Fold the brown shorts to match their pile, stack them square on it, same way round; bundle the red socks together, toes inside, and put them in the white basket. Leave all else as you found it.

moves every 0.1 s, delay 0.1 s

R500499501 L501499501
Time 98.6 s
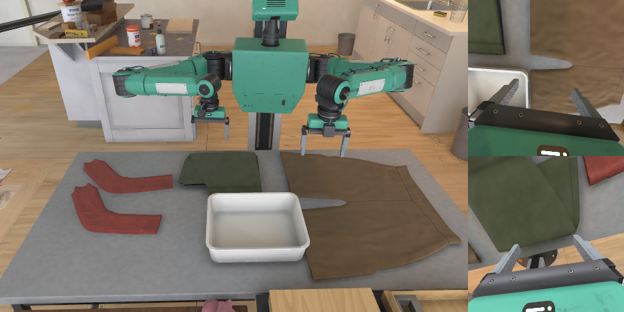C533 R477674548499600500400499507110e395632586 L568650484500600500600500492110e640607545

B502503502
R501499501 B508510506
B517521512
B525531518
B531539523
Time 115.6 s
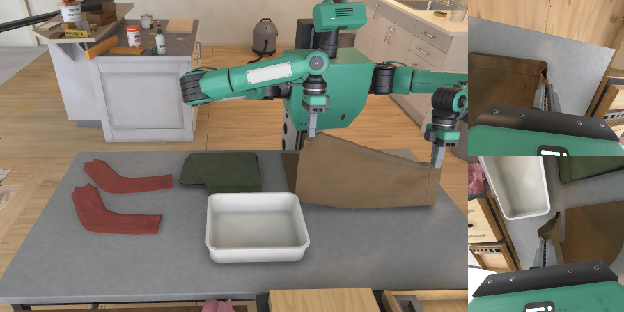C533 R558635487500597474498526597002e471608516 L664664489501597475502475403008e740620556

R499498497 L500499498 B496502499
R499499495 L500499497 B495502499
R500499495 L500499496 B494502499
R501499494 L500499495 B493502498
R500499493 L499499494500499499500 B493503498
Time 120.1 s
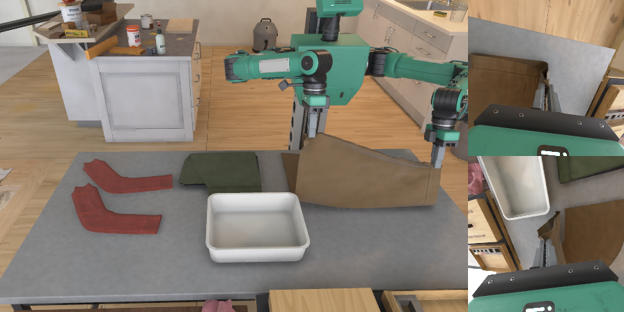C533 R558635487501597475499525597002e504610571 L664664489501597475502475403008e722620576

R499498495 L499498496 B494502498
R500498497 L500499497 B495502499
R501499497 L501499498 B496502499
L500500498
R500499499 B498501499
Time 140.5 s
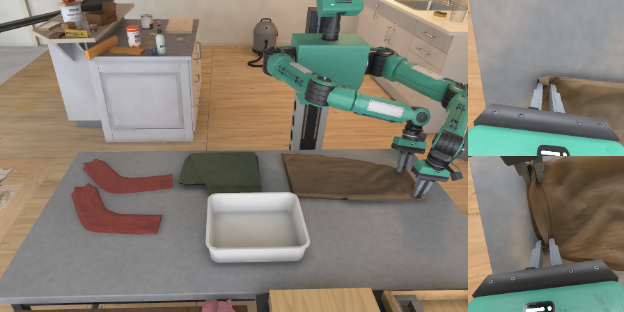C533 R662700531484592465402482498013e582632568 L663700497482598499402482498013e721641577

R498502501501500502496 L497503501500500502497
R498502501 L498502501
hold
hold
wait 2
L499503500
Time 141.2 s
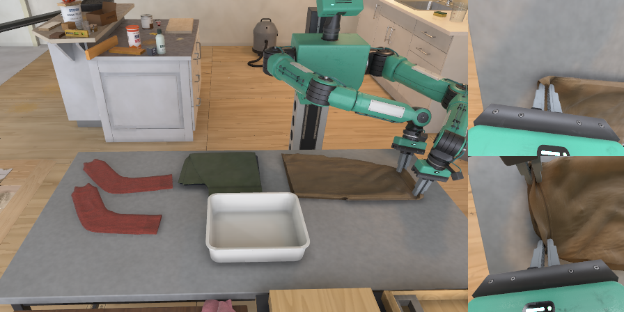C533 R661700530481592465402479498008e583632568 L662700497479598499402479498007e722642577

R498503501 L499502500
hold
L499503501
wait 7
L499502501
hold
L499503500
hold
R499502502
hold
R498503501
L499502501
hold
hold
hold
L499503500
hold
hold
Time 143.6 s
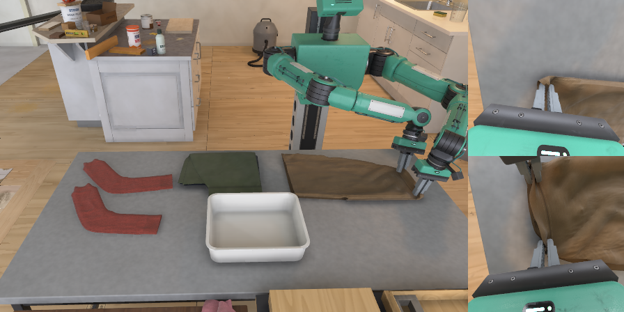C533 R661700530481592465402479498007e583632568 L662699497479598499402479498006e722642577

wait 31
R498499501500500499500 L499499501500500499500
R498495501 L498496501
R497491501501500498500 L497491500500499498490
R496486502501500498500 L496486501
R493481502500500497500 L494482501500500497500
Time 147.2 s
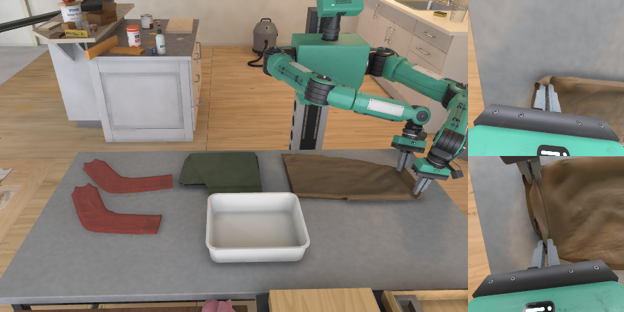C533 R661698530483592466402481498007e581631568 L662697496481598500402481497003e721641577

R491479502500500497500 L491479501500500497500
R488477501500500497500 L488476500500500497500
R486475500500500497500 L486474500500500497500
R484475501500500496500 L484475501500500496500
R483475501500500496500 L483475500500500496500e482483492
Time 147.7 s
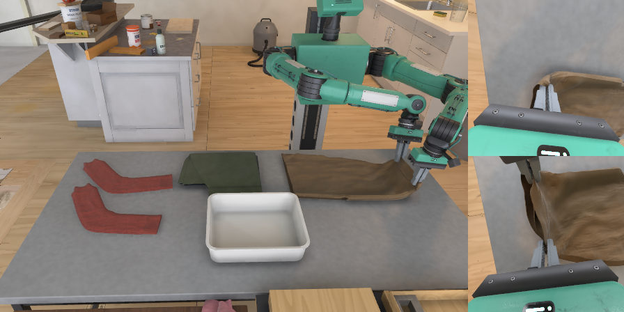C533 R655686530488593465401486498007e573624565 L656686497486599500401486497003e717635575

R482476500500500497500 L482477500500500496500
R482477500501500497500 L482477500500500496500
R481479501501500496500 L481479501500500497500
R480480501500500496500 L480478500500500497500
R479479500500500496500 L479480500500500496500
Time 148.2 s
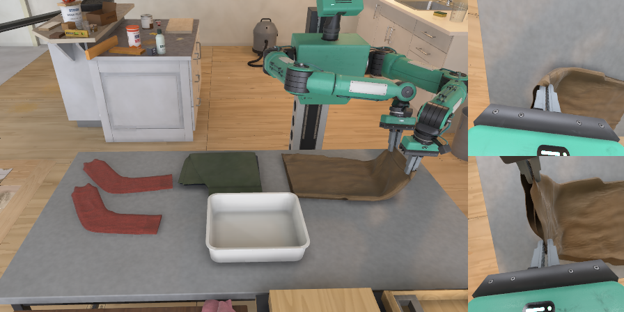C533 R646675530495594466400493497007e559618564 L647674496493600500400493497003e709627571

R479479500500500497500 L478480500499500496500
R478481500500500497500 L478481500499500496500
R478482501501500497500 L477481501500500496500
R476482501501501496500 L476482500500500496500e470487495
R475482500500501496500 L475483500500500496500
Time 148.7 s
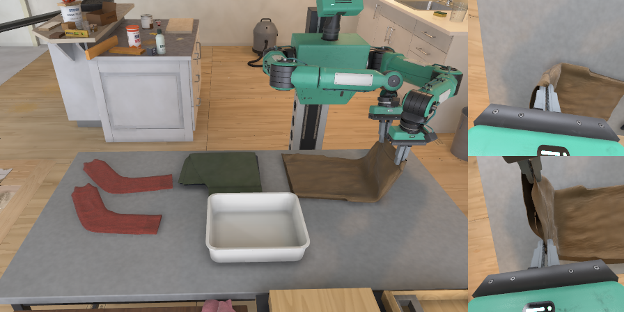C533 R635665530500594466400499497007e545614564 L636664496500600500400500497003e697621568

R475483500500500496500 L475483500500500496500
R474484500500500497500 L474484501500500496500
R473485500500500497500 L474485501500500497500
R473485500500500496500 L473485501499500497500
R472486500501500496500 L472486500499500496500
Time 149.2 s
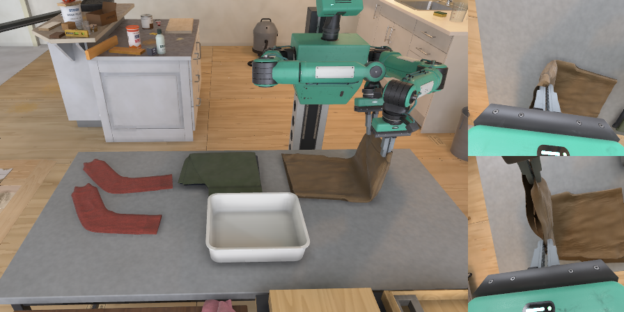C533 R621657530507594466400506498007e529612566 L622656496506600501400506497003e681615566

R472487500501500497500 L471487500500500496500
R473489501500500497500 L472490500500500496500
R475491501500500497500 L475492501499500497500
R479494501500500498500 L479494501499500497500
R483496500500500499500 L484495501
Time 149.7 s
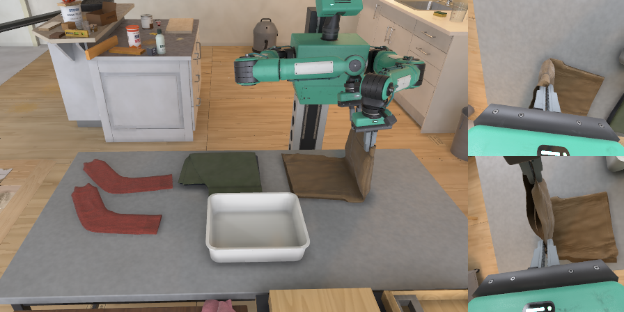C533 R607651529513593466401512497007e513612570 L608651495512599500401512497003e660613567

R487497500500500499500 L488497501500500498500
R491498501 L492498501
R496498502 L495499502
R499499501
R501499501
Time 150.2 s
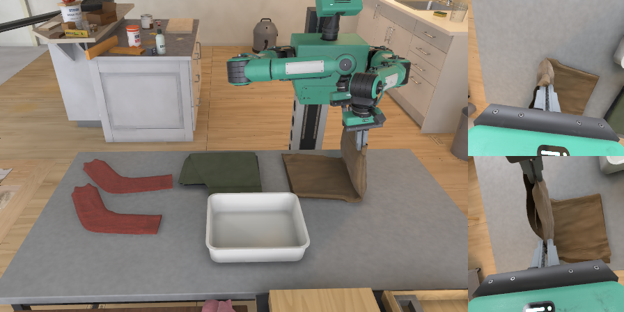C533 R601650529514593466401514497007e507613573 L602650495515599501401515497003e648612569

hold
hold
R500499502500500499500
L502499503
R501499501 L503499503
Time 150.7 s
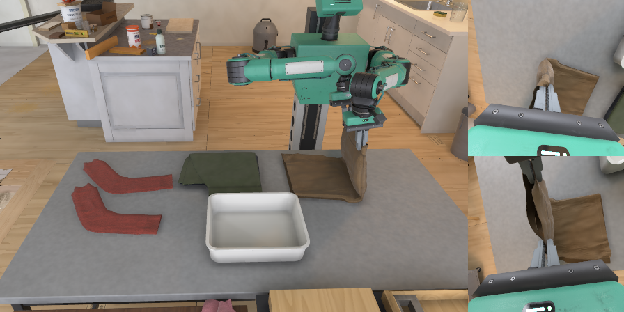C533 R601651529514593466401514497007e506613573 L602650495514599500401514497003e648612569

hold
L503500502
hold
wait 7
R502498502 L502499502
R503498503 L504499503 B501498500
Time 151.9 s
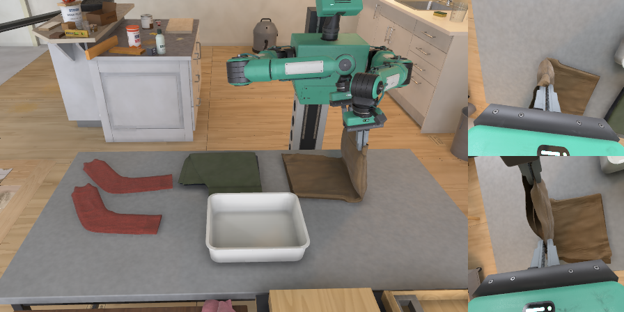C533 R601651529515593466401514497007e506614573 L603651495514599500401514497003e650612569

R504499503 L505499504 B502497500
R505499503 L505499504e505498499 B502496499
R506499503 L506499504e506497499 B502496499
R507499505 L509498505 B503494499
R508499506 L509498506 B504493499
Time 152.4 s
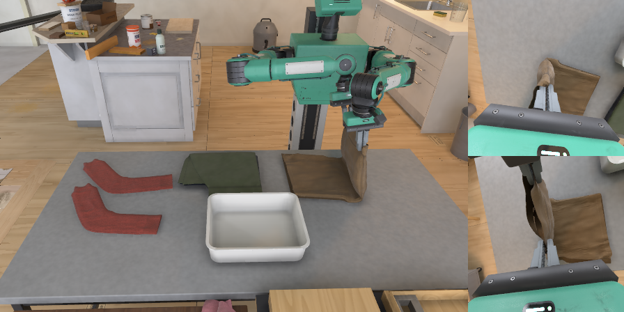C533 R602651529514593466401514498007e506613572 L603651495515599501401515497003e653611568

R509499505 L510499505 B504493499
R510499506 L510499506 B505492499
R511499507 L512499507 B505491499
R512498507 L512499508 B505490499
R512499507 L513499508 B506489499
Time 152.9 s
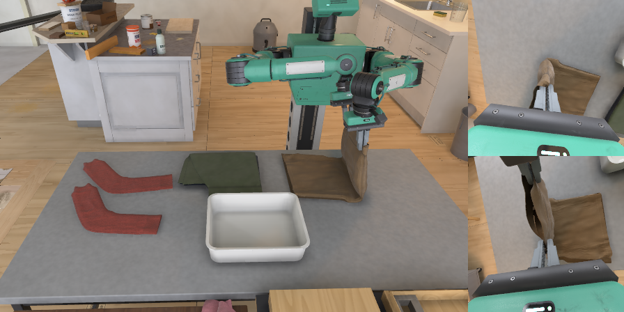C533 R602651529514593466401514498007e505612568 L603651495514599500401514498003e657611564

R513498508500499500500 L514498508 B507488498
R514499508 L514499508500499500500 B507488498
R515499509 L515499508 B507488498
R516499510 L517498509 B507487498
R516499510 L517499510e519499501 B507486498
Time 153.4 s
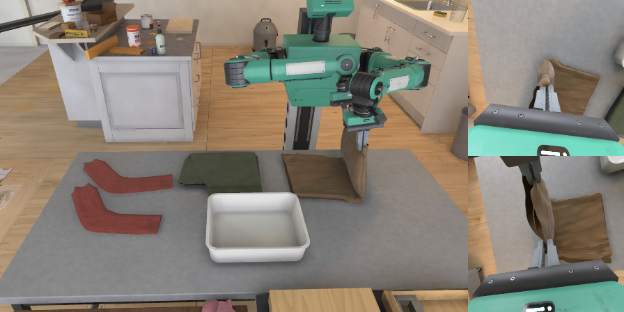C533 R602651529514593466401514498007e504611564 L603651495514599500401514498003e662611559

R515499509 L516499510e519498502 B508485498
R516498510500499500500 L516498509 B508485498
R517499510 L517499509 B508485498
R518500510 L518500510500499500500 B508485498
R518499510 L519499510 B509485498
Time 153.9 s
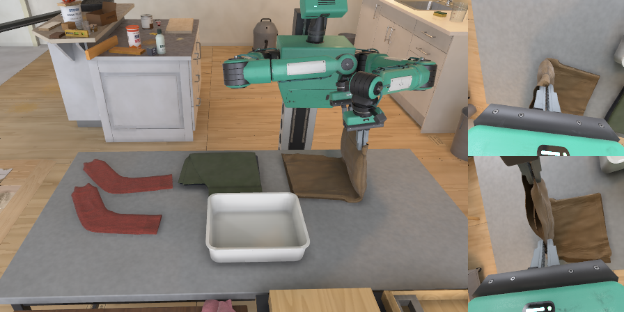C533 R602651529514593466401514498007e503610558 L603651495514599500401514498003e665610556

R517499510 L518499510 B509485498
R517499510 L518499510 B509485498
R517499510 L517499510 B508484498
R517498510500499500500 L517498510500499499500e515498504 B508484498
R516499511 L517498510 B508485498
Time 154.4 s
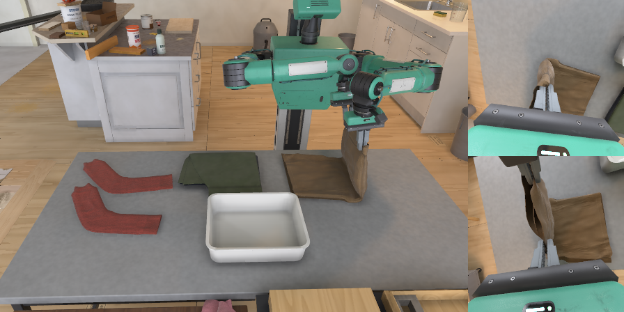C533 R602651529514593466401514498007e503609553 L603651495514599500401514498003e668611553

R516499510 L517498510 B509486498
R517499510 L517500509 B508485498
R516499509 L516500509 B508485498
R514499510 L515499509 B508486498
R513498510500499500500 L514498509500499500500 B508487498
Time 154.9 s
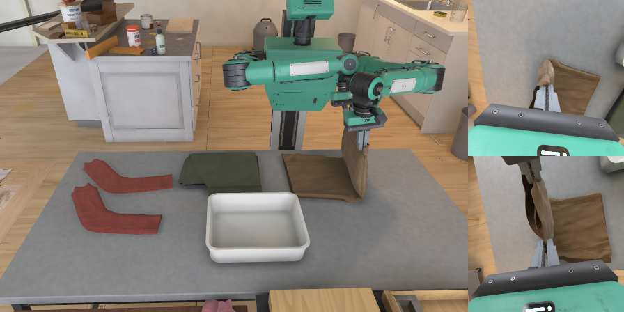C533 R602651529514593466401514498007e503608548 L603651495514599500401514498003e669610551

R514499508 L515499508 B507487498
R513499508 L514499508 B506488499
R512499508 L512498508 B506489499
R512498508 L512498508e510499505 B506489498
R511499507 L511499507e509498505 B506489498
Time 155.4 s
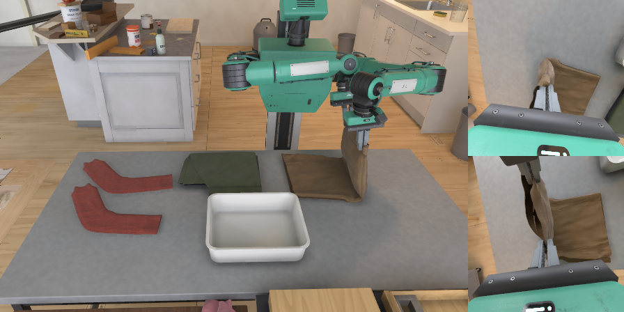C533 R602651529514593466401514498007e503607545 L603651496514599500401514498003e670611550

R509499507 L509499506 B505490499
R508499507500499499500 L508498505 B505492499
R508499506 L509498506 B504493499
R507499505 L508499505 B504493499
R506499505 L506499504 B503494499
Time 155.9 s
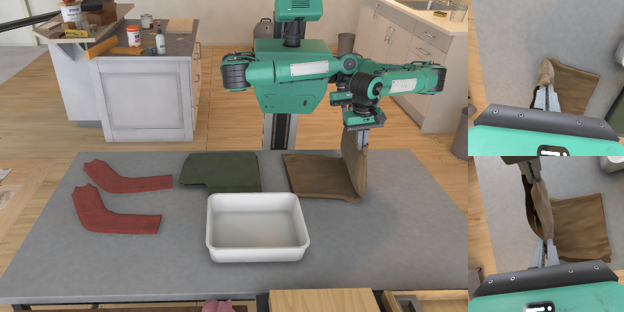C533 R602651529514593466401514498007e502606543 L603650495514599500401514498003e670611549

R503498504 L504498503 B503495499
R503499503 L503499503 B502496500
R502499503 L502499503500499500500 B502497500
R501499503 L501499502
hold
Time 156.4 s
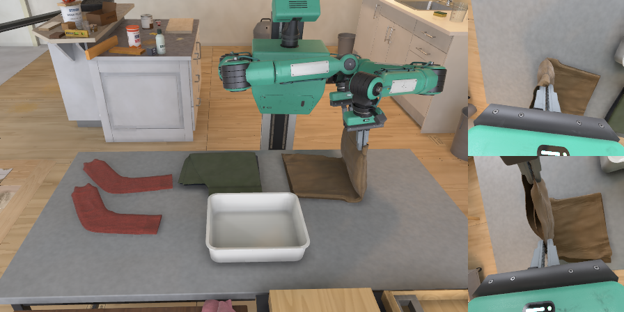C533 R602651529514593466401514498007e502606542 L603651495514599501401514498003e670611549

hold
hold
R499499501
hold
hold
hold
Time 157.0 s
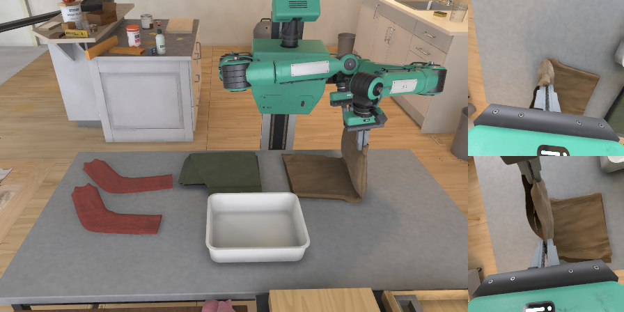C533 R602651529514593466401514498007e502606542 L603651495514599501401514498003e670611549

hold
R495499501 L495499501
R491500501500500499500 L491500501499500499500e493494498
R486500501500500498500 L486501501499500498500e487486497
R483501500500500497500 L483501501500500497500e483488495
R480503500500500497500 L480503500500500496500e479489493
R477506500500500497500 L477506500500500496500e475488492
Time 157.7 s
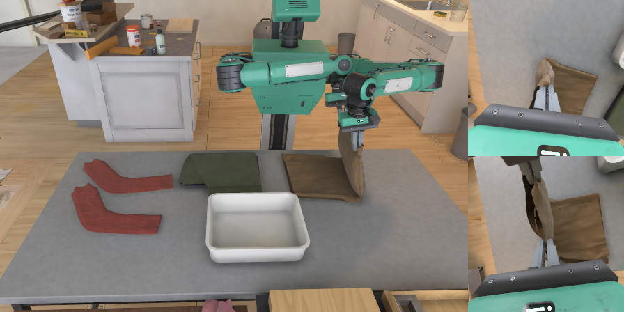C533 R597651529517593466401517498007e496607541 L598651495516599500401516498003e665607548

R473507500501500496500 L474507500500500496500e472491491
R472509501501500495500 L472508500500500495500e470498489
R472510500500500495500 L472510500500500495500e469502488
R473512500500500495500 L473512500499500495500
R474513500500500495500 L475512500499500495500
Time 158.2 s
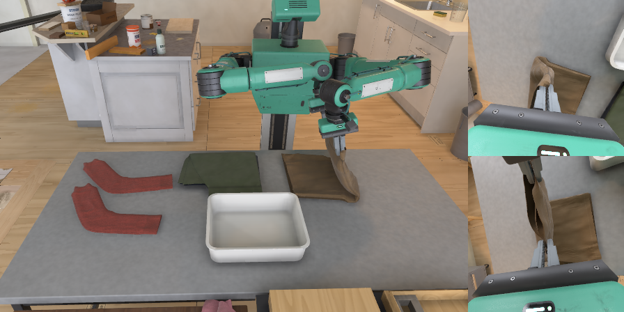C533 R584656529524591466403524497007e480613541 L585656495524597501403524498003e651604543

R475512500500500495500 L475512500500500495500
R476513501501500496500 L476513501500500495500
R477513501501500496500 L477514501500500495500
R478514500500500495500 L479514500500500495500
R478514500500500495500 L479514500500500495500e469506495
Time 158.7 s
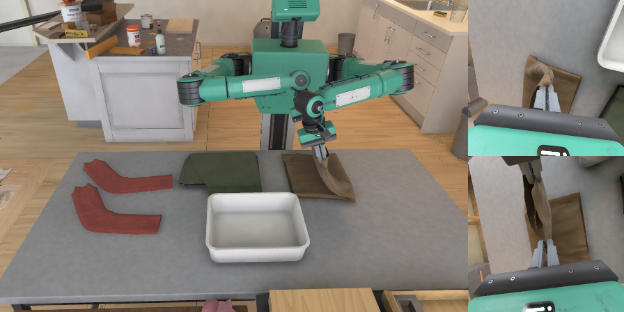C533 R571663528531589467405532498007e462622545 L572663495533594501406533497003e636607539

R479515500500500495500 L479515500500500495500e469505497
R480515500500500495500 L480515501499500495500e468502498
R481516501500500495500 L481516501499500495500e469501500
R481517500500500495500 L482515500500501495500e468504500
R482518500500500496500 L482517500500500496500e469510499
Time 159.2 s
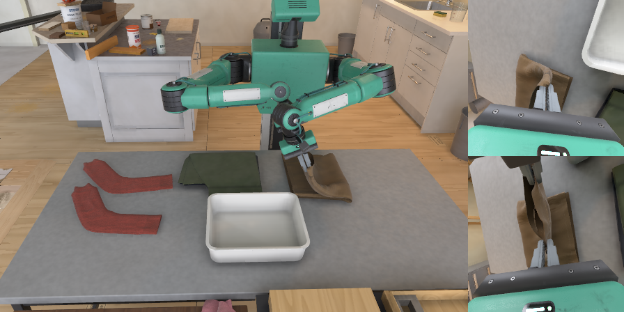C533 R560672528540586467409541497006e447631551 L561672494541591501409541497003e620608537

R483518500500500496500 L483518500500500496500
R484519501501500495500 L484518501500500495500
R484519501500500495500 L485519501500500495500
R485520500500500495500 L486520501500500495500
R487520500500500495500 L487521500500500495500
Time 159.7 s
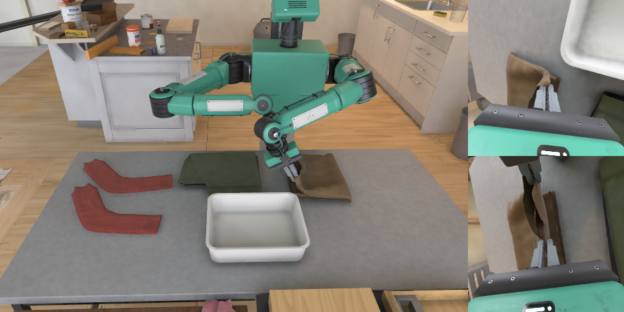C533 R550682528547582467413549498006e434641560 L552682494549587502413549497003e605615537

R489519500500500496500 L489519500499501495500
R491518501500500496500 L492518501499501496500
R494516501500500497500 L495515501500500497500
R496513501500500498500 L497513501500500498500
R498509500500500498500 L498509501500500498500e488508503
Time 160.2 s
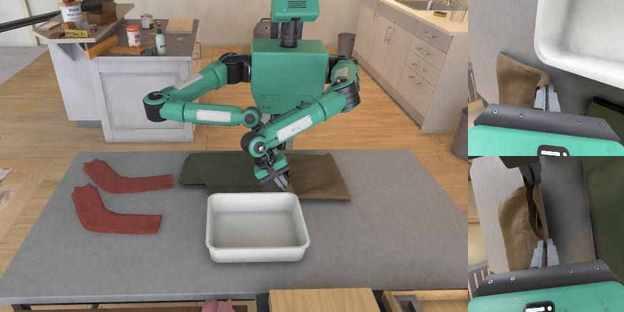C533 R545692528553578467417556497006e426649568 L546692494556583501417556498003e594623539

R499507501 L499507501e491505503
hold
hold
hold
L501499501
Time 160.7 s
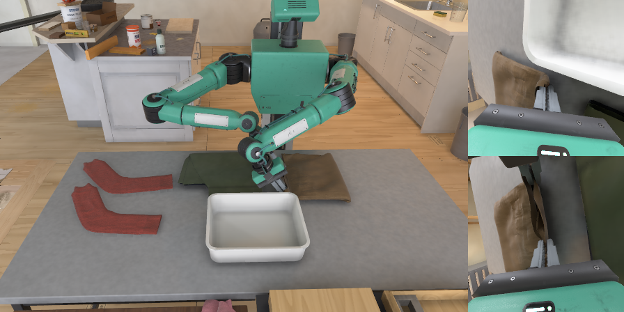C533 R544696528555577467418557497006e425651570 L545696494557582501418557498003e591625539

hold
hold
R502500500 L501499500
hold
R502499501
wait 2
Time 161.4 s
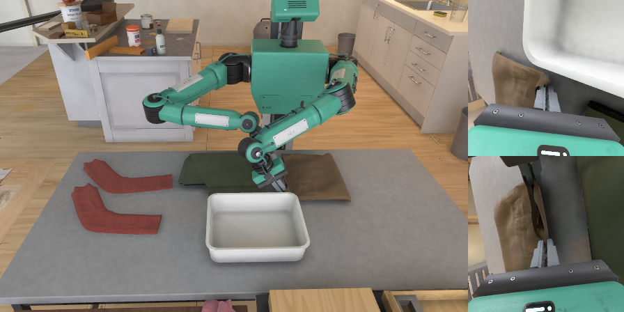C533 R544696528555577467418557497006e425651570 L545696493557582501418557498003e591625539

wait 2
R500500501500501500511 L500500501500500499513
R499501501 L498501501
R498501501 L497501501
R498501501 L498501501
hold
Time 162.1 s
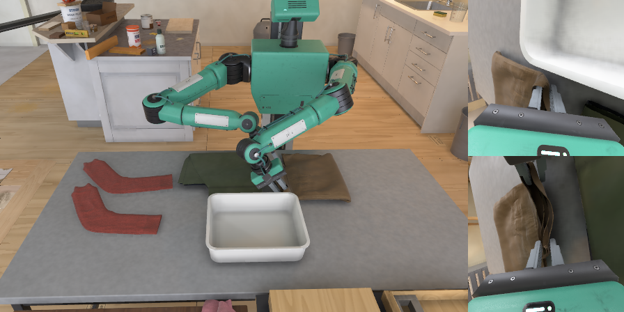C533 R544696528555577467418557498017e425651570 L544696493558582502419558498016e589626540

hold
R499499500 L499499501500500501500
R497499500500500501500 L497499501500500502500
R495499501500500502500 L495499501500500503500
R494499501500500504500e499491499 L494499501500500504500
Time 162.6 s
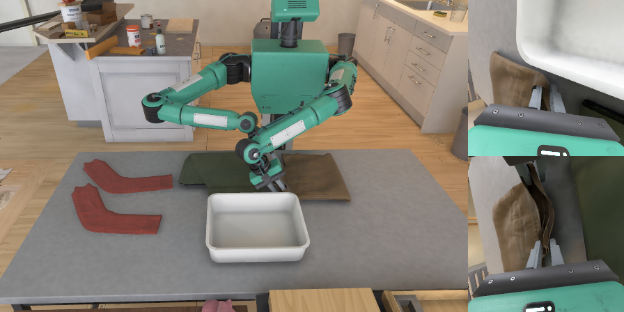C533 R542696527554577467418557498017e424651571 L543697493557582502418557498016e589627540

R493498501500500505500e499491499 L493498501500500504500
R492498500500500505500 L492498501500500505500
R492497501500500505500 L492497501499500505500
R493496501500500505500 L493496501499500505500
R494495501500500505500 L494495500500500505500
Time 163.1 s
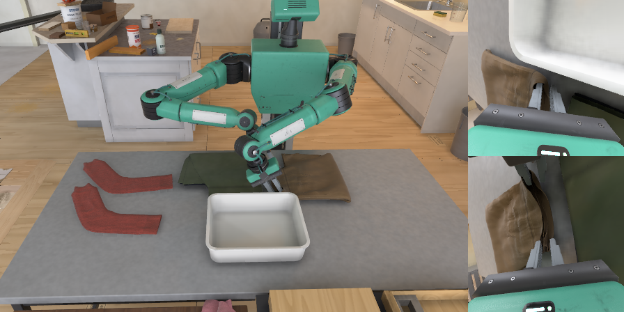C533 R538696527547582467413550498017e423648571 L538696493550587501413550498016e589627540

R495495501499500505503 L495494501500500505504
R496493500499500505500 L496492501500500505500
R497491501500500505505 L497491501500500505505
R498489501500500505500 L498489501499500505500
R498487501500500505503 L498487501499500505503
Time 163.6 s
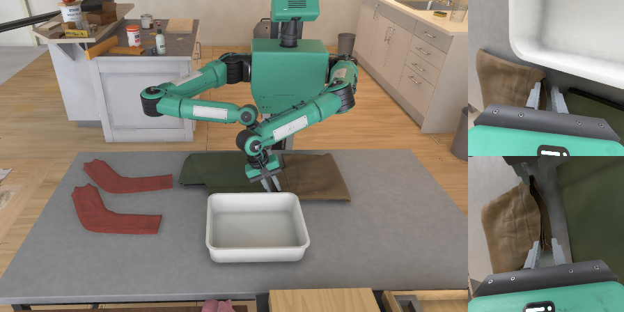C533 R535692527540585467409542498024e424644570 L535693493542591501409542498023e591625539

R499485501500500505500 L499485501500500505500
R500483501500500505500 L500484501500500505503
R501483501500500505500 L501483501500500505500e507490499
R502484501500500504503 L502484501500500504500
R502487501500500503500 L501487501500500503500
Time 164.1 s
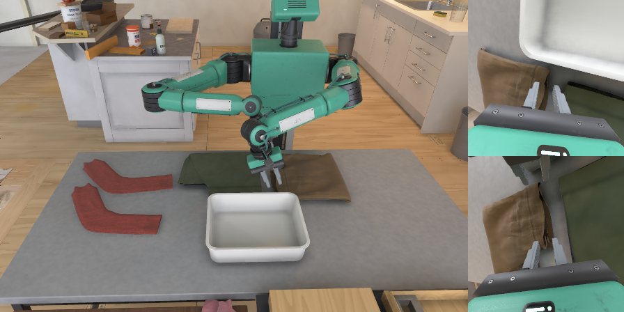C533 R534685527532589467406534498030e427638567 L535685493534594501406534498029e597620538

R501490501500500502500 L501490501
R501494501 L502493501500500501500
hold
hold
hold
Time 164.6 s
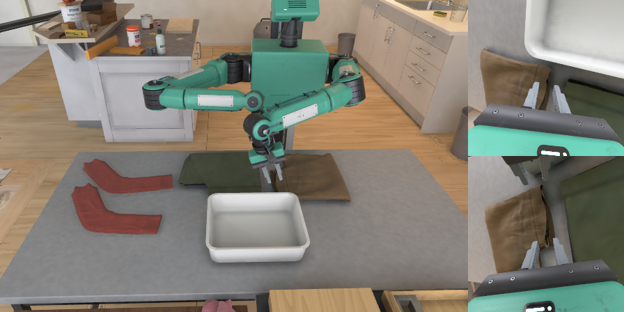C533 R534681527530589467405532498030e428635565 L535681493531595501405531498029e599617538

R502499502501502500500 L502499501
R502498504502505499500 L504499500500500501500
R503498506504509499500 L506498500
R504498507505512498503 L507498500500500501503
R506497507506515497500e507497493 L508498500500500502500
R506497508507516497500e508497492 L510498500
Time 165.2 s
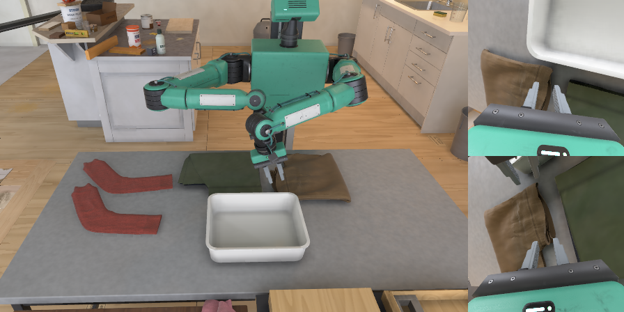C533 R535681529528590468406533511032e430635564 L537681493531595501405531498032e601617538

R509497509507517497500e511499491 L512497500500500502500
R510498510507517497500e513500490 L513497500499500503500
R511497510507517497500 L514497499499500503500
R513496510507518498503 L515497499500500503503
R515497510506518498500 L516498500500499503500
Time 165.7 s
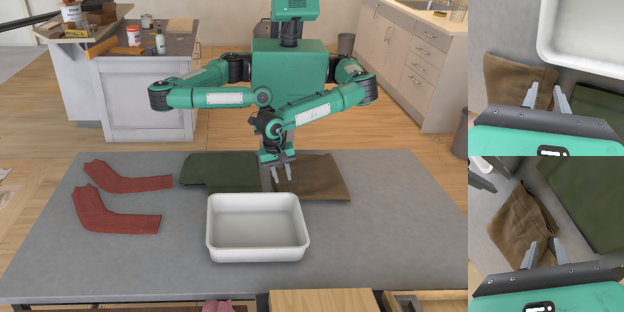C533 R539680533524593472417535543033e435634559 L543680492526596500404526498032e610615536

R516498510506518498500 L517498500500499503500
R516498509506518498500 L517497500500500503500
R517498508506517498503 L517497500500500503503e519496501
R517498508506517498500 L517498501500500503500e519497501
R517498507505518498500 L517498500500500503500
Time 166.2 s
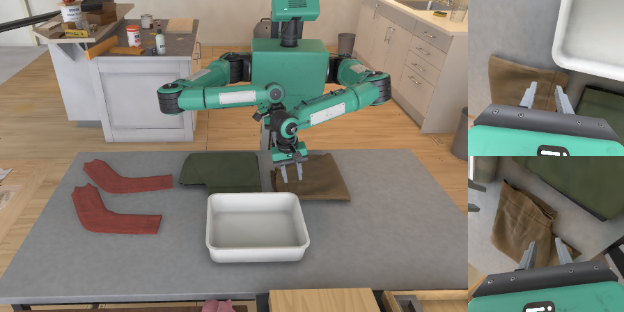C533 R547679538519595475437531571039e445633552 L551680491521598501402521497038e621614536

R517498507505518499500e522497488 L517498501500500503500
R517499506505518499503e522497490 L517499501500500504504
R517499506505518498500 L517499501500500504500
R518500506505518499500 L518500501500500503500
R518497505504519499500 L517496501500500503500
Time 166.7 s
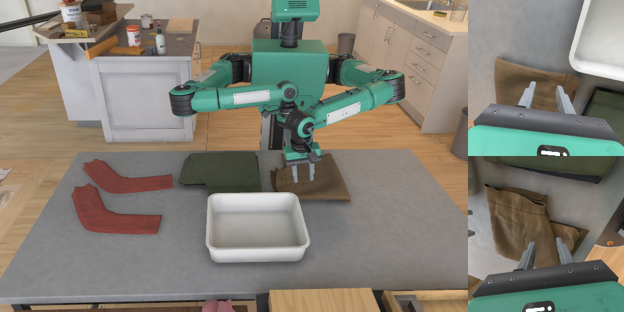C533 R556679541514597479465525590042e457633546 L560680491515599501401515497042e632615537

R517500505504519499503 L517499502500500503503
R517500505504518499500 L516500502500500503500e518500503
R517500504504518499500 L516500502500500503500
R517500505504518499500 L516500502500500503500
R517501505503519500503 L516501502500500503503
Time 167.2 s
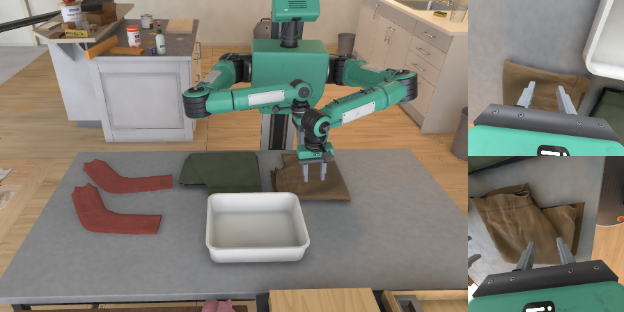C533 R565679542509598482498518598045e469632541 L568679491509600500400509497045e643614538

R517500504503519500500 L517500502500500503500
R517500503503518500500 L517500503500500503500
R517501503503518500500 L516500503499500503500
R517501503503519500500 L515501503499500503500
R517501504502519500500 L516501503500500503500
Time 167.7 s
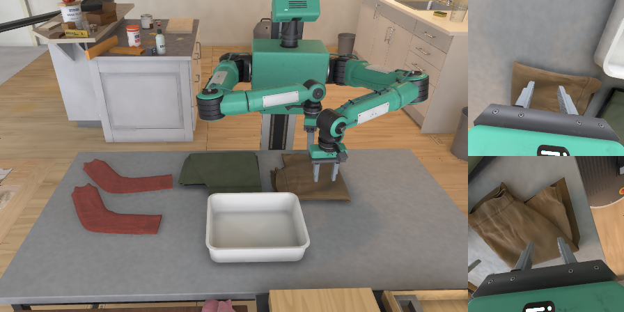C533 R574679544504599486532512594048e482632539 L577680492504600500400504497048e654616541

R516502503502518500503 L516501503500500503500e518502507
R516502503502518501500 L515501503500500503500e517502507
R516502503502519501500 L515501503500500503500e517504507
R517503503501519501500 L515503503500500503500e517507507
R516504502501519501500 L515503503500500503500e516506507
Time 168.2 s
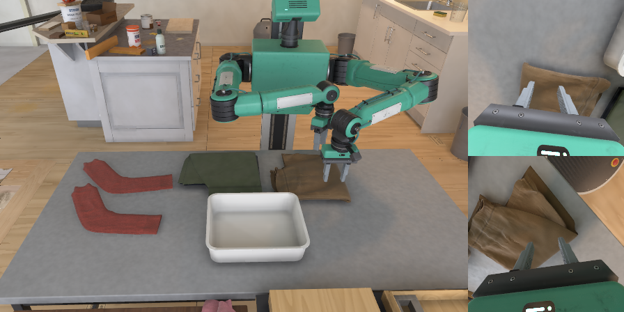C533 R583681545499600490562509578051e493633538 L586681493498600500400498497048e664617545

R516504502501519501500 L515503504500500503500e515505507
R515504502501519501500 L514504504500500503500
R515504503501518501500 L513505504500500503500
R514505502501518501500 L513505504500500503500
R512506501500519501500 L511505505500500503500
